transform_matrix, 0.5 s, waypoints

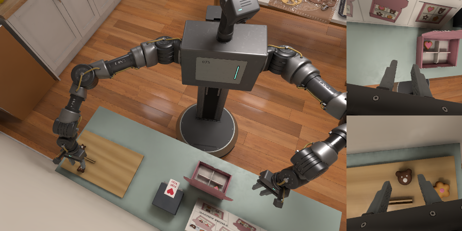R 596 -658 69, 37 -6 -93, -15 -99 0, 52. L 600 221 184, 16 -33 -93, -46 -86 22, 28. Base. Camera 768 -51 1181, -42 -13 -90, -16 98 -7
right matrix: 0.917 -0.152 0.368 0.596 -0.140 -0.988 -0.057 -0.658 0.372 0.001 -0.928 0.069; gripper: 0.052
left matrix: 0.873 -0.462 0.157 0.600 -0.396 -0.858 -0.326 0.221 0.285 0.223 -0.932 0.184; gripper: 0.028
base: 0.000 0.000 0.000

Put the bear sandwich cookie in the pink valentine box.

right matrix: 0.922 -0.121 0.369 0.602 -0.112 -0.993 -0.045 -0.658 0.372 0.000 -0.928 0.028
left matrix: 0.873 -0.462 0.156 0.601 -0.396 -0.858 -0.326 0.221 0.285 0.223 -0.932 0.183
